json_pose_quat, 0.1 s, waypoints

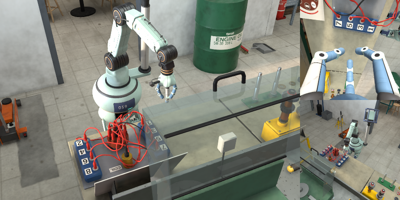R 454 121 321, 1 -1 -100, -93 36 -1, 32, tips 0 -24 147, 21 12 147, -21 12 147. Base. Camera 1617 -423 1280, -74 29 -60, 38 92 -3
{"arm": {"position": [0.454, 0.121, 0.321], "rotation": [0.002, -0.565, 0.825, -0.008], "gripper": 0.032, "thumb": [0.000, -0.024, 0.147], "index": [0.021, 0.012, 0.147], "middle": [-0.021, 0.012, 0.147]}, "base": [0.000, 0.000, 0.000]}

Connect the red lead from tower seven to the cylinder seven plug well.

{"arm": {"position": [0.432, 0.145, 0.328], "rotation": [0.000, -0.582, 0.813, -0.004], "thumb": [0.000, -0.025, 0.147]}}
